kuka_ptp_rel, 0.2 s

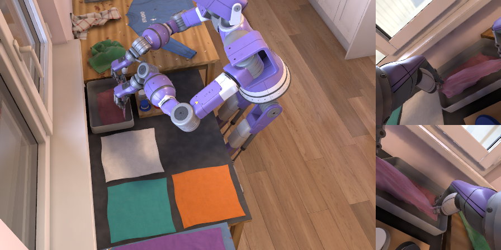R joints 51 44 -41 107 20 -65 47, 550 -206 71, 14 0 -99, 99 0 14, 0, tips 16 41 125, 22 51 126, 5 51 126, -13 47 122. L joints 83 21 -78 100 19 -83 75, 553 -11 113, 14 0 -99, -99 1 -14, 0, tips 13 -42 124, 22 -50 126, 4 -50 126, -13 -47 122. Torso joints 454. Base. Camera 519 1186 1392, -14 -61 -78, -97 23 -1

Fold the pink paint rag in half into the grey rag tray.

R: PTP_REL {A1 -0.22, A2 0.04, A3 -0.01, A4 0.16, A5 -0.18, A6 0.04, A7 0.15}
R: GRIP(0.5)
L: PTP_REL {A1 -0.18, A2 -0.05, A3 -0.09, A4 0.04, A5 -0.22, A6 -0.01, A7 0.13}
L: GRIP(0.6)
